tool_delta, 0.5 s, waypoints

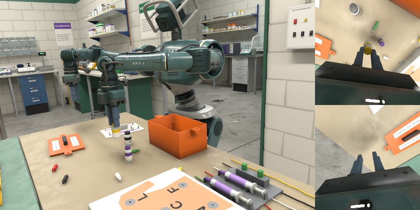R -425 215 1159, 0 100 1, 5 1 -100, 30. L -173 249 807, -1 100 -1, 68 -1 -73, 22. Base. Camera 383, -2 24 97, 100 7 0

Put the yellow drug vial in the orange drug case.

R500500500 L654615442500501499491 B500500500
